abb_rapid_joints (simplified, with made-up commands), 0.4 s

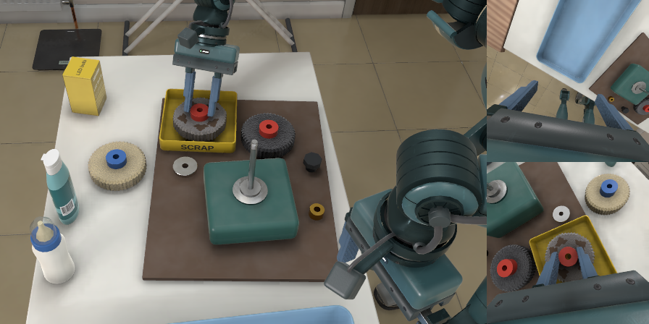R joints 99 67 -104 90 -68 57 -38, 538 -326 61, 31 42 -85, 80 -60 0, 35. L joints 124 27 -112 65 119 -98 35, 543 198 253, 0 0 -100, 0 -100 0, 110. Torso joints 260. Base. Camera 813 379 804, -30 -57 -76, -91 42 5
T_ROB_R: MoveAbsJ [98.9,66.9,-104.4,89.6,-67.8,57.5,-37.6], v10, fine, tool0;
T_ROB_R: g_MoveTo 34.6;
T_ROB_L: MoveAbsJ [124.2,26.8,-111.6,65.1,119.3,-98.5,34.7], v10, fine, tool0;
T_ROB_L: g_MoveTo 110.0;
Set_torso [259.8];
Set_base [0.0,0.0,0.0];

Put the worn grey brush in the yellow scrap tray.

T_ROB_R: MoveAbsJ [98.3,66.8,-104.5,89.5,-67.9,56.9,-37.9], v20, fine, tool0;
T_ROB_R: g_MoveTo 30.7;
T_ROB_L: MoveAbsJ [124.1,26.7,-111.6,65.0,119.3,-98.5,34.7], v10, fine, tool0;
Set_base [0.0,0.1,0.0];
